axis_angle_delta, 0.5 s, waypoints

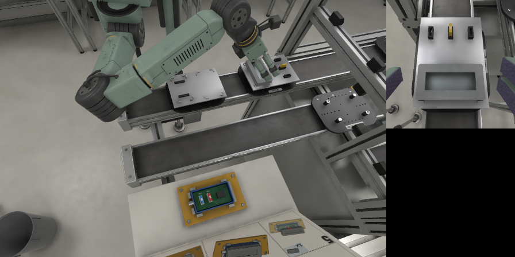R 349 481 98, -23 60 -77, 94 35 -1, 117. Base. Camera 834 279 568, -43 -1 -90, -9 100 4

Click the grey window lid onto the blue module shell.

position: -0.1 0.1 -3.7; rotation: 0.59 -0.05 0.80 0.4
